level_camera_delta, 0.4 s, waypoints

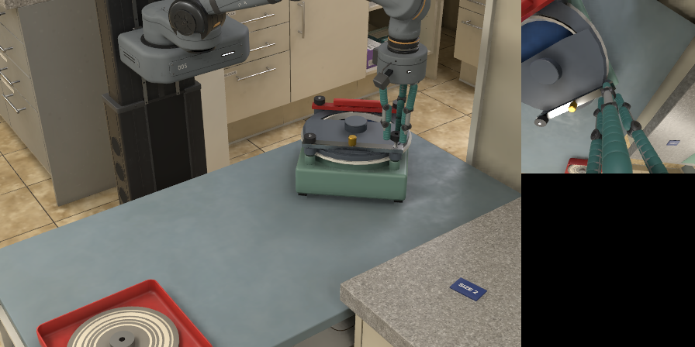R 269 828 1479, -1 100 0, 99 1 12, 25. Base. Camera 993, -2 53 85, 100 3 0

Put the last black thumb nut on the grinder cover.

R500506500500500500495
